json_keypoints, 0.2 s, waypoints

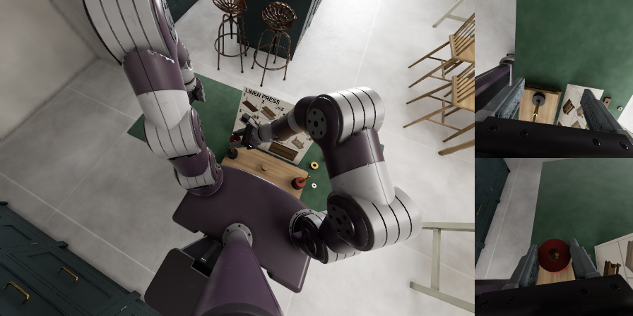R 279 186 238, -14 72 -68, 98 18 0, 48. L 306 385 309, 0 0 -100, 100 1 0, 92. Base. Camera -8 28 858, 32 16 -93, 45 -89 0
{"right": {"points": [295.8, 99.3, 319.4, 245.7, 179.5, 237.9, 313.1, 191.9, 237.5]}, "left": {"points": [305.7, 384.7, 428.8, 362.1, 385.8, 309.0, 250.2, 384.3, 308.6]}, "base": [0.0, 0.0, 0.000]}

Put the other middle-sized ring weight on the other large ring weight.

{"right": {"points": [291.2, 117.2, 318.2, 246.6, 199.0, 237.1, 304.0, 209.4, 237.0]}, "left": {"points": [305.2, 384.8, 428.9, 361.9, 385.6, 309.2, 250.0, 384.0, 308.5]}, "base": [-0.1, 0.0, 0.000]}
